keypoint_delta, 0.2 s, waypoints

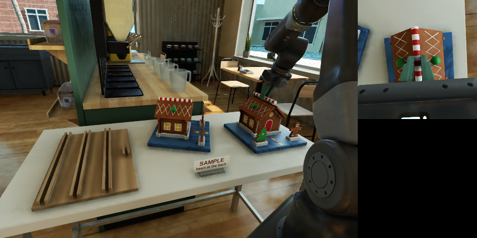R 387 245 837, -13 92 38, 95 1 30, 13. Base. Camera 429, 1 41 91, 100 -4 0

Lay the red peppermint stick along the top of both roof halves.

R500509500505501500496500498 B500501500
